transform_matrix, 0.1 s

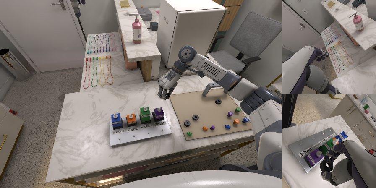R 501 -233 171, 0 -1 -100, -40 92 -1, 26, tips 15 26 124, 25 67 125, 6 67 125, -10 43 56, -22 42 51. L 620 80 560, 0 0 -100, -100 0 0, 96, tips 15 12 123, 21 -106 124, 4 -106 125, -13 -107 122, -28 -104 102. Base. Camera 125 -16 688, 62 -13 -77, -20 -98 0
right matrix: -0.918 -0.398 0.000 0.501 -0.398 0.917 -0.011 -0.233 0.004 -0.010 -1.000 0.171; gripper: 0.026; thumb: 0.015 0.026 0.124; index: 0.025 0.067 0.125; middle: 0.006 0.067 0.125; ring: -0.010 0.043 0.056; little: -0.022 0.042 0.051
left matrix: 0.000 -1.000 0.000 0.620 -1.000 0.000 0.001 0.080 -0.001 0.000 -1.000 0.560; gripper: 0.096; thumb: 0.015 0.012 0.123; index: 0.021 -0.106 0.124; middle: 0.004 -0.106 0.125; ring: -0.013 -0.107 0.122; little: -0.028 -0.104 0.102
base: 0.000 0.000 0.000

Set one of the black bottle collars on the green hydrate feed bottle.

right matrix: -0.840 -0.542 0.002 0.487 -0.542 0.840 -0.011 -0.188 0.004 -0.010 -1.000 0.192; gripper: 0.011; thumb: 0.017 0.044 0.119; index: 0.023 0.057 0.123; middle: 0.006 0.058 0.122
left matrix: 0.001 -1.000 0.000 0.620 -1.000 -0.001 0.000 0.081 0.000 0.000 -1.000 0.560
